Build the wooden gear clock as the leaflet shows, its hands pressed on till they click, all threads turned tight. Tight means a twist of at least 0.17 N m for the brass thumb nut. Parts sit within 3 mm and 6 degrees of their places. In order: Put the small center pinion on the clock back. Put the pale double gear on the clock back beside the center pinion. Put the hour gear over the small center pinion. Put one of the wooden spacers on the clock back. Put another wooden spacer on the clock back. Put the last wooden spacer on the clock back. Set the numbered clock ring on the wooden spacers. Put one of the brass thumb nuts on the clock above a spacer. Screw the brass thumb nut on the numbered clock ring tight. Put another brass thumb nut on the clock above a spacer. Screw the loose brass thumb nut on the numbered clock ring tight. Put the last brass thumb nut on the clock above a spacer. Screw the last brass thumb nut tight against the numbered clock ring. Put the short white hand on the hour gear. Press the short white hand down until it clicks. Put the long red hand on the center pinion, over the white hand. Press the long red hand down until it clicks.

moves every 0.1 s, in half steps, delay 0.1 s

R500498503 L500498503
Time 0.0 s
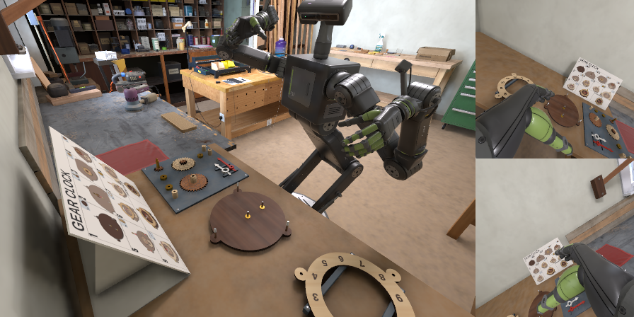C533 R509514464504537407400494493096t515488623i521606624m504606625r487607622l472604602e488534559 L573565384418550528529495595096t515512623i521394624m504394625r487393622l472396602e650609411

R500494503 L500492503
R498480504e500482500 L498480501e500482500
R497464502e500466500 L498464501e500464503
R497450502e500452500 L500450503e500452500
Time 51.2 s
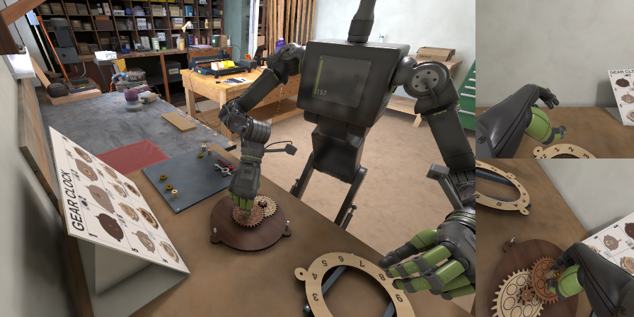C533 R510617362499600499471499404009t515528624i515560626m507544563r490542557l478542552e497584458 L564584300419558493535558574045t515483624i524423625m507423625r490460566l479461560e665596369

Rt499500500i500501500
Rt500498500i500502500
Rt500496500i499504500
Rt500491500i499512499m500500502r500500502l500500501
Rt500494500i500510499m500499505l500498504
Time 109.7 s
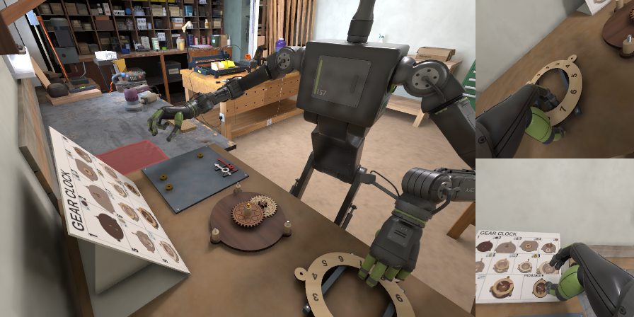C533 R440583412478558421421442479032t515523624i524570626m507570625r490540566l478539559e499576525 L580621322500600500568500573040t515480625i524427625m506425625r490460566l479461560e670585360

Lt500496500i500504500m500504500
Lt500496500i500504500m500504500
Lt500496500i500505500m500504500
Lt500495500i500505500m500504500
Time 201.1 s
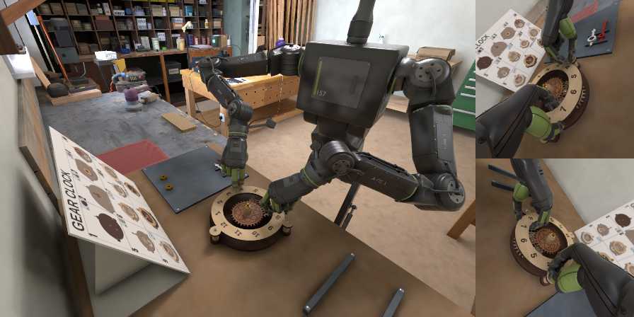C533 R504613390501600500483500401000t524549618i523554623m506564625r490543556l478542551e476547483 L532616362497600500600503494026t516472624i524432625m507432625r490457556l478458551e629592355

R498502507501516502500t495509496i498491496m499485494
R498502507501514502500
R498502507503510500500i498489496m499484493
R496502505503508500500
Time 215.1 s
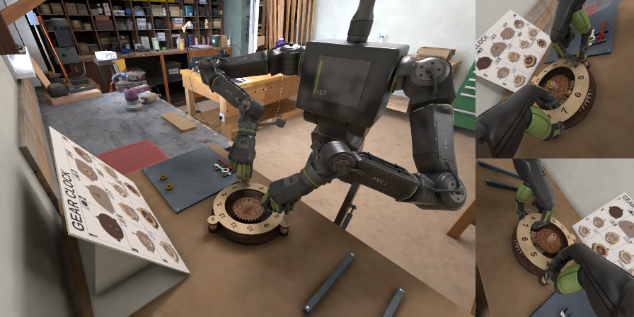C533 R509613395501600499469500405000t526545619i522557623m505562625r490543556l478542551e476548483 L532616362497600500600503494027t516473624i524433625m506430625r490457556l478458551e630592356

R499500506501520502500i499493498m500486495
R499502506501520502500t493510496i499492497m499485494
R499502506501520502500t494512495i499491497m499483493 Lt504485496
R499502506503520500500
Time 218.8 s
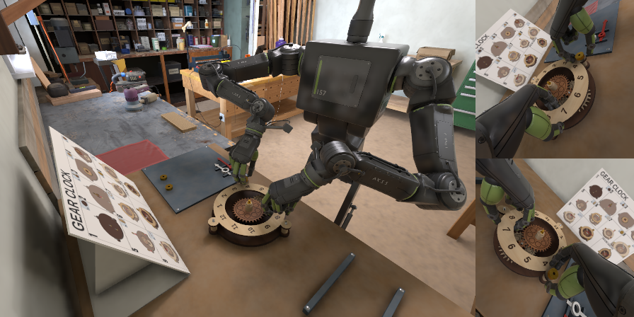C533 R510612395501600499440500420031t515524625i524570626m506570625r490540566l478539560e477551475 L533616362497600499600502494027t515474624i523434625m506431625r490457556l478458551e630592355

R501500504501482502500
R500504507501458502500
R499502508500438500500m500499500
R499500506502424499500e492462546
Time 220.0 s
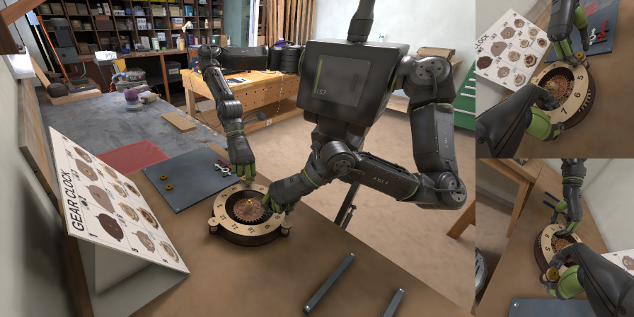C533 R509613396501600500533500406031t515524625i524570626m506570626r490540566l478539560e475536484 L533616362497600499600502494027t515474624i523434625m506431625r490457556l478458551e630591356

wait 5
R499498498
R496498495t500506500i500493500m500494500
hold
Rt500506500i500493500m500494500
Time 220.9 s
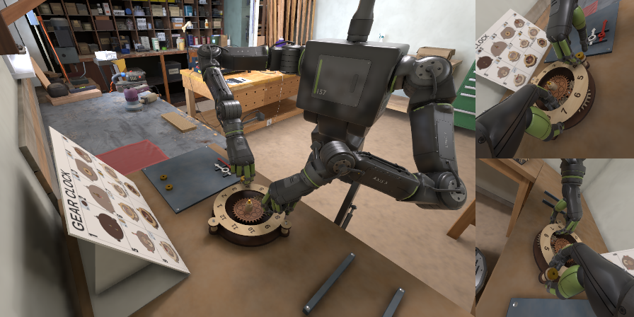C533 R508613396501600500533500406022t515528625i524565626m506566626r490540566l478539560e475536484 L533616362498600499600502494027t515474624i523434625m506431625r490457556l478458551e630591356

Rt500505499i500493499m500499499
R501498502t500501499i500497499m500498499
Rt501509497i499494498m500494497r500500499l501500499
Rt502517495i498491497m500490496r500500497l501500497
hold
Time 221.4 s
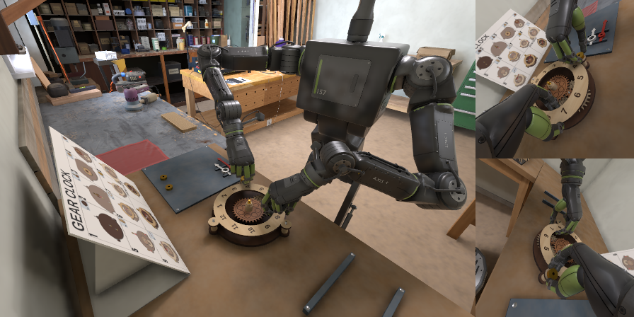C533 R508613395501600500533500406017t515531624i524562626m506564625r490540565l479539558e475536484 L533616362497600499600502494027t515474624i523434625m506431625r490457556l478458551e630591356

Rr500500497l501500497
R501496502498504501500r500500497 Lt504483496m499510497
R501496502498508501500t501515495r500500497l500500498
R503496500500506500500r500500497l500500498
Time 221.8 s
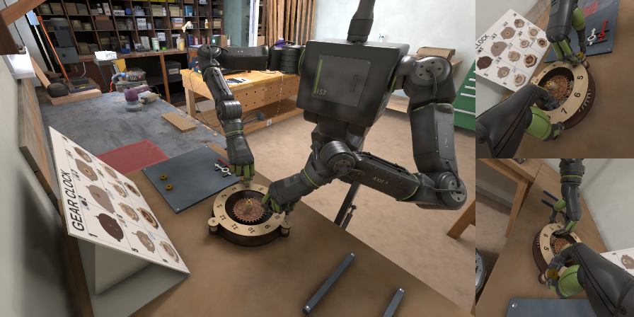C533 R508613395500600499531499405016t515531624i524561626m506564625r490540561l479539555e475536484 L532616362497600499600503494027t515474624i523434625m506431625r490457556l478458551e630591356

hold
Rr500501497l500501498
hold
R503496500500502500500
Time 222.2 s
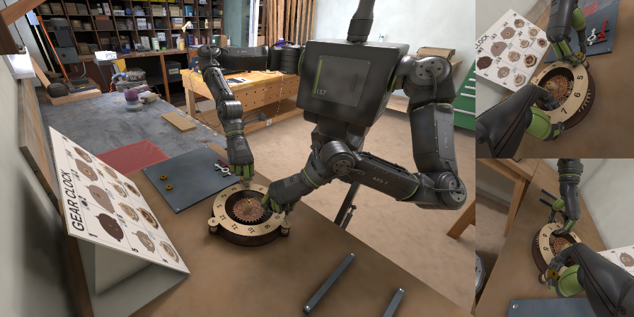C533 R508613395501600500530500405016t515531624i524561626m506564625r490541558l479540553e475536484 L532616362497600499600503494027t515474624i523434625m506431625r490457556l478458551e630591356

R503498500500508500500r500501499l500501498
R502498503501514502500
R502498503501518502500e500502500
R501498502500520500500t502516495i498492497m499489496r499501499l500501500
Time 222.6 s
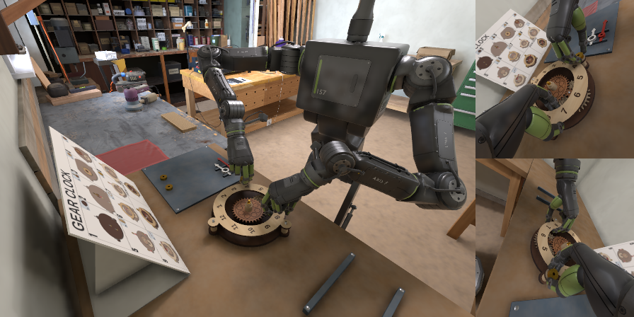C533 R508613395500600500521500402016t515532624i524561625m506565625r490541557l478541551e475537484 L532616362497600499600503494027t515474624i523434625m506431625r490457556l478458551e630592356

R503498500500520500500t502518494i498491496m499488495
R501498502500518500500t503516495i498492497m500489496r499501499
R501496502500518500500t504518494m500487495r500501499
R501496502501520502500t504520493i498491497m500486494
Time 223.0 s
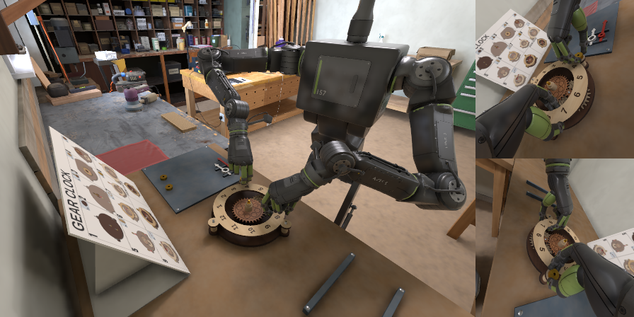C533 R508613395501600500508500400016t513532624i524560625m507565626r490543556l478542551e475539485 L532616362497600499600503494027t515474624i523434625m506431625r490457556l478458551e630592355

R501498502501520502500t505521492m499485494
R501498502500520500500
R501498502500518500500
R500496503500518500500
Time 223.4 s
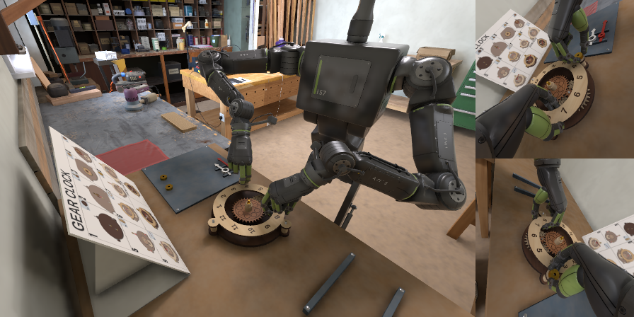C533 R508613395501600500494500400015t512532623i523559625m507566626r490543556l478542551e475542485 L532616362497600499600503494027t516473624i523433625m506431625r490457556l478458551e630592355

R501496502501514502500
R500498503501510502500t502518493m499482492 Lt502484496m500511496
R500498503500508500500
R500498503500508500500
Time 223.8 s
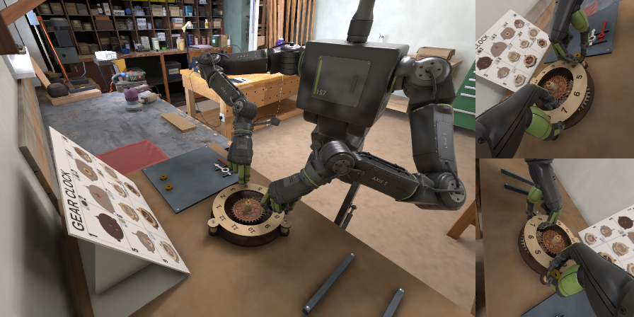C533 R509613395501600499486500401008t518537622i522555623m506566626r490543556l478542551e476543484 L532616362497600500600503494026t516473624i524433625m506430625r490457556l478458551e630592356

R501498504501506502500t498515495i500496499m499481492
R501500504501506502500t495509497i500497499m499480491
R499502506503512500500t497511496i499494498m499485494 Lt500485496i499508498
R499502506503516500500e500502493
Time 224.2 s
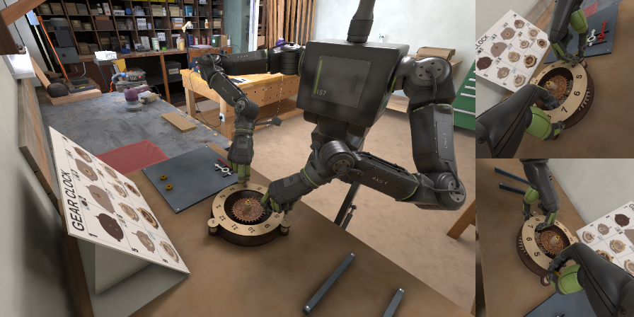C533 R509613395501600499482499402002t520543621i523554623m507565626r490543556l478542551e476544484 L532616362497600500600503494026t517473624i524433625m507430625r490457556l478458551e629592356

R499502506501518502500t498513495i499494498m499485494
R499502506501520502500
R499502506501516502500
R498502507501510502500i499492497m499483493
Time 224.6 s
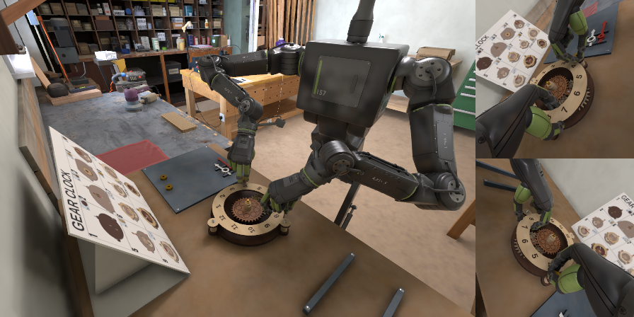C533 R509613395501600499468499405000t520544621i523554624m507565626r490543556l478542551e476545481 L532616363497600500600503494026t516473624i524433625m507430625r490457556l478458551e629592356

R498502507503508500500
R498502507503508500500t498512495
R498502507501506502500
R498502507501506502500
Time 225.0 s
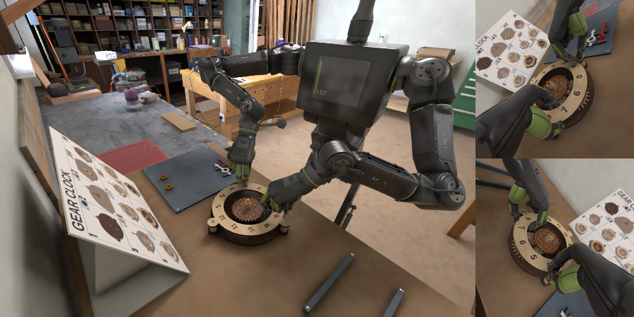C533 R509612395501600499464499407000t519544621i523554624m507564626r490543556l478542551e476546481 L532616363497600500600503494026t516472624i524432625m507430625r490457556l478458551e629592356

R498502507503508500500
R498504507503508500500
R498504507501508502500i498492497
R498502507501508502500
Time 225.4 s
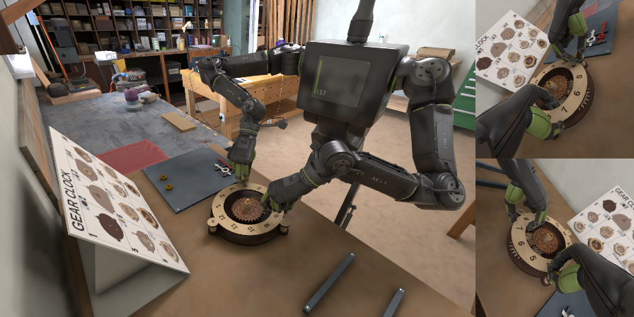C533 R509613394501600499460499408000t519544621i523554624m507564626r490543556l478542551e476546480 L532616363497600500600503494026t516472624i524432625m507430625r490457556l478458551e629592356

R498502507503508500500 Lt499486496
R498502507503506500500m498483493
R499502508503506500500t499513494
R499504508503508500500
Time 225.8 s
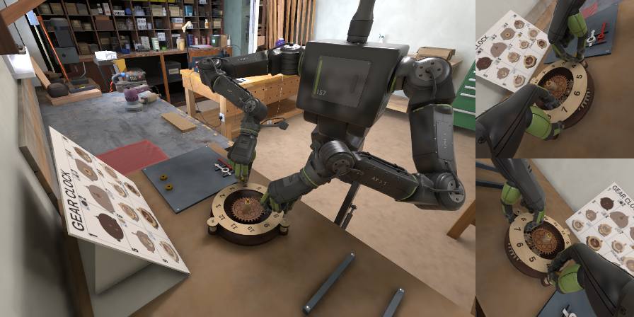C533 R509612394501600499456499410000t519544621i522554624m506564627r490543556l478542551e476547479 L532616363497600500600503494026t516472624i524432625m507430625r490457556l478458551e629592356

R497504510501508502500i499491497
R497502510501508502500
R496502508503508500500
R496504508504508502500
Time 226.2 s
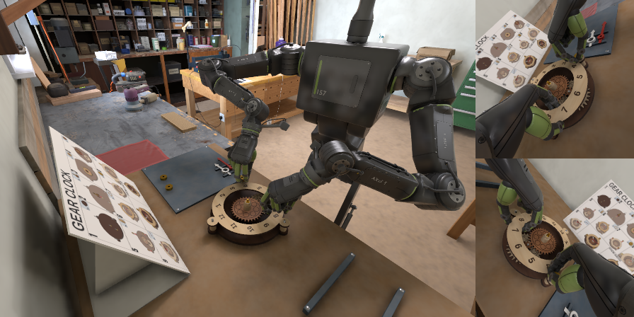C533 R509612394501600498452499412000t519544621i523554624m506563626r490543556l478542551e476547478 L532616363497600500600503494027t516472624i524432625m507429625r490457556l478458551e629592356

R496504508504508502500m500483493
R497504510503508500500i498491496
R497504510503508500500t498513494
R497504510503508500500i498490496
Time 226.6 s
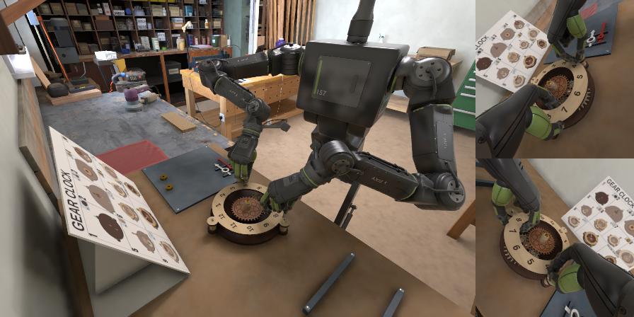C533 R509612394501600499448499415000t520544621i523554624m508562626r490543556l478542551e477548477 L532616363497600500600503494027t516472624i524432625m507429625r490457556l478458551e629592356

R497504510503508500500
R497504510502508503500e500494493
R497504510504512502500t498514494e502500489
R497504510503516500500e501504492
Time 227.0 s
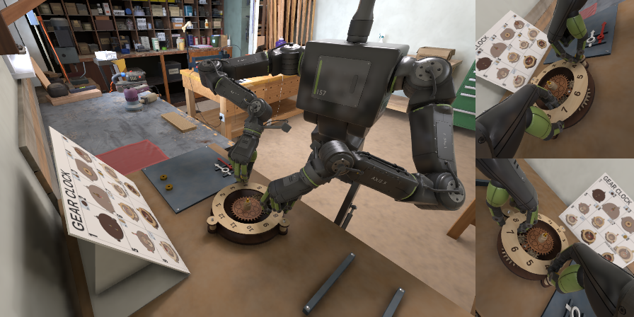C533 R509612394501600499443499418000t520545621i523553625m508561626r490543556l478542551e477548475 L532616363497600500600503493027t516472624i524432625m507429625r490457556l478458551e629592356

R497504510503512500500 Lm499514495
hold
hold
R501498502500500500500
hold
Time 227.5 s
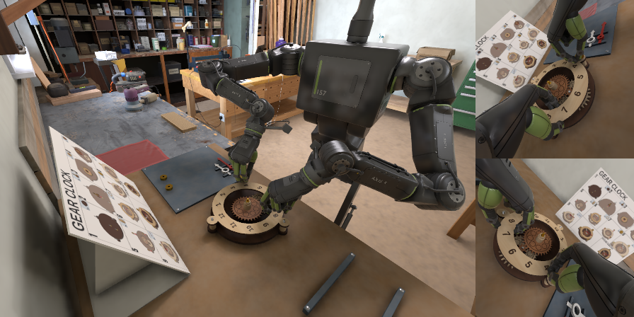C533 R509612394501600498439499421000t519545621i523554625m508561626r490543556l478542551e477548474 L532616363497600500600503493027t516472624i524432625m507429625r490457556l478458551e629592356

hold
Rt499514494
Rt499512495i498491497m498489495
Rt499505498i499496499m499495498
Rt500499500i500501500m500501500
Rt500496500i500503500m500503500
Rt499494500i500504499m500504499
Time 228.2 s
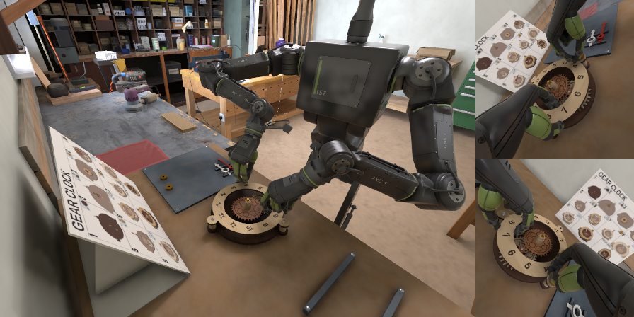C533 R509612394501600498439499421000t521545621i523556626m508560626r490543556l478542551e477548474 L532616363497600500600503494026t515472624i524432625m507429625r490457556l478458551e629592356

Rt496483502i500512500m500511499r500499504l501498502
Rt493478503m499509499l500499503
Rt491476503i501508500m499505500r500497504l500498505
Rt493482501r500499505l500499504
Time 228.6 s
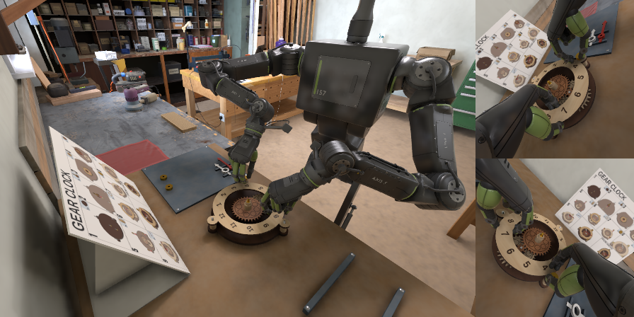C533 R509612394501600498439499421027t517527623i523567625m507570625r490542559l478541554e477548474 L532616362497600500600503494026t514473624i524433625m507430625r490457556l478458551e630592355

Rt498497501i500502500r500499505 Lt503485497m498512496
Rt501505500r500500504l501500502
Rt502507500
Rl500500502
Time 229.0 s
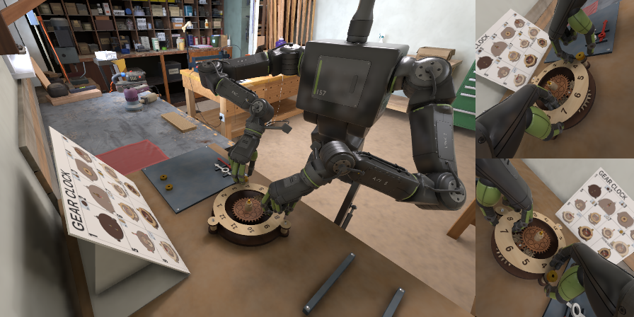C533 R509612394501600498439499421034t514521624i523570625m507570625r490540565l478539558e477548474 L532616362497600499600503494027t514474625i524434625m506431625r490457556l478458551e630592355

Rr500500501l500500502
hold
Lt504483495i500506498m500511496
hold
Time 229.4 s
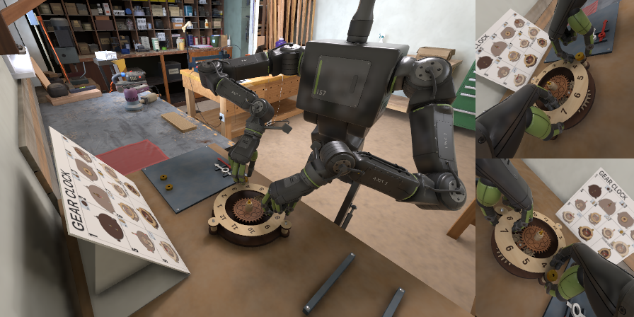C533 R509612394501600498439499421032t515523624i523570625m507570625r490540566l478539560e477548474 L533616362498600499600502494026t514474625i524434625m506431625r490457556l478458551e630592355

hold
hold
R501500504503480500500
R499504508503458500500
R496502508501438502500
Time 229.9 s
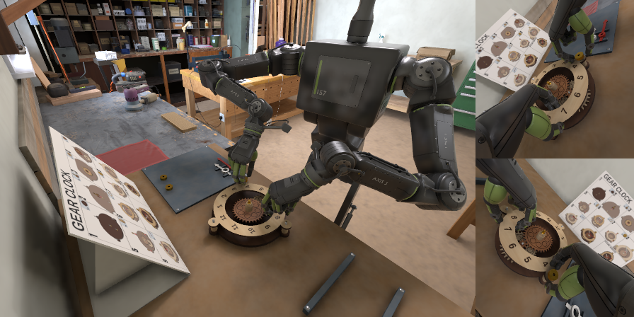C533 R509613395501600500451501413032t515523624i523570625m507570625r490540566l478539560e476547478 L533616362497600499600503494026t515474624i524434625m506431625r490457556l478458551e630592355

R499500506500424500500e493466545
R500498503499418498500
R501498502499418498500e496442508
R503496500497430500500
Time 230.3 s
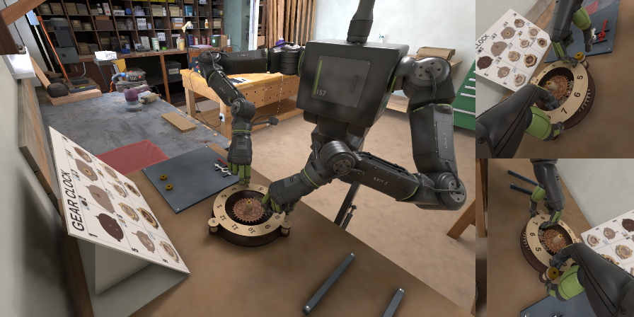C533 R508614396501600501500501400032t515523624i523570625m507570625r490540566l478539560e475542484 L533616362498600499600502494026t515474624i524434625m506431625r490457556l478458551e630592355

R500496500497444500500
R500498500500468500500
R502496499500488500500
R504498502
